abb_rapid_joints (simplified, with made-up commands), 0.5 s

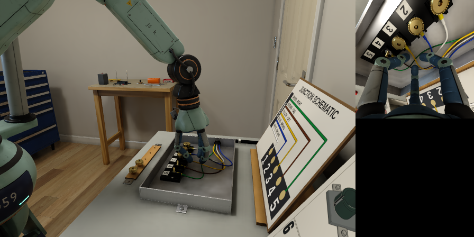R joints -25 39 94 -11 34 15, 514 230 34, 14 0 -99, 94 32 14, 25, tips 0 -20 147, 18 10 147, -18 10 147. Torso joints 290. Base. Camera 622 -348 343, -26 91 -31, 96 26 -3
MoveAbsJ [-24.8,39.4,93.6,-11.3,33.8,14.9], v10, fine, tool0;
g_MoveTo 24.8;
Set_thumb [0.0,-20.5,146.6];
Set_index [17.6,10.3,147.1];
Set_middle [-17.5,10.3,147.0];
Set_torso [290.4];
Set_base [0.0,0.0,0.0];

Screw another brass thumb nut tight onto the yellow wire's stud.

MoveAbsJ [-25.6,40.3,92.8,-11.7,33.6,16.2], v20, fine, tool0;
Set_thumb [0.0,-20.6,146.6];
Set_index [17.8,10.2,147.1];
Set_middle [-17.4,10.2,147.0];
